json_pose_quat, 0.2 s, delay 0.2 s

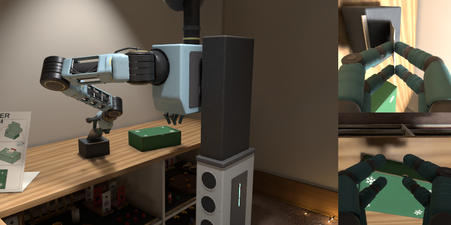R 349 -250 911, 0 0 -100, 0 100 0, 22, tips 18 -19 131, 19 19 131, -19 19 131, -19 -19 131. L 525 83 905, 80 -19 -57, 56 -13 82, 0, tips 19 6 131, 19 -6 130, -19 -5 129, -19 7 130. Base. Camera -625 864 1230, 66 -73 -18, -74 -67 0
{"right": {"position": [0.349, -0.250, 0.911], "rotation": [0.001, 0.000, -1.000, 0.000], "gripper": 0.022, "thumb": [0.018, -0.019, 0.131], "index": [0.019, 0.019, 0.131], "middle": [-0.019, 0.019, 0.131], "ring": [-0.019, -0.019, 0.131]}, "left": {"position": [0.525, 0.083, 0.905], "rotation": [0.362, 0.694, 0.552, 0.286], "gripper": 0.000, "thumb": [0.019, 0.006, 0.131], "index": [0.019, -0.006, 0.130], "middle": [-0.019, -0.005, 0.129], "ring": [-0.019, 0.007, 0.130]}, "base": [0.000, 0.000, 0.000]}

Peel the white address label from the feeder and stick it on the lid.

{"right": {"position": [0.348, -0.250, 0.912], "rotation": [0.002, 0.000, -1.000, -0.001], "index": [0.019, 0.020, 0.131], "middle": [-0.019, 0.020, 0.131], "ring": [-0.019, -0.020, 0.131]}, "left": {"position": [0.486, 0.035, 0.970], "rotation": [0.356, 0.683, 0.566, 0.293], "thumb": [0.019, -0.002, 0.127], "index": [0.019, 0.003, 0.126], "middle": [-0.019, 0.003, 0.125], "ring": [-0.019, -0.004, 0.125]}}
